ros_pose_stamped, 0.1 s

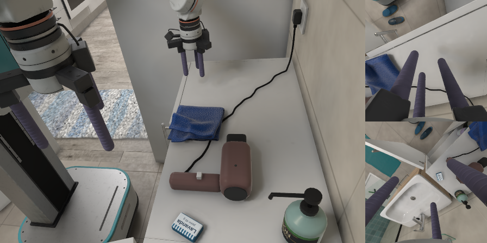R 566 -347 285, 0 0 -100, 0 100 0, 116. L 667 169 76, 0 0 -100, 17 99 0, 50. Camera 818 -636 563, -21 73 -65, 98 16 -13
right_pose: {position: {x: 0.5657, y: -0.3474, z: 0.2852}, orientation: {x: -0.001, y: -1.000, z: 0.000, w: 0.001}}
right_gripper: {position: 0.1160}
left_pose: {position: {x: 0.6666, y: 0.1693, z: 0.0758}, orientation: {x: -0.086, y: -0.996, z: 0.000, w: 0.000}}
left_gripper: {position: 0.0503}

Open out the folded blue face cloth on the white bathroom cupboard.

right_pose: {position: {x: 0.5653, y: -0.3466, z: 0.2857}, orientation: {x: -0.001, y: -1.000, z: 0.000, w: 0.000}}
left_pose: {position: {x: 0.6704, y: 0.1380, z: 0.0746}, orientation: {x: -0.086, y: -0.996, z: 0.000, w: 0.001}}
left_gripper: {position: 0.0463}
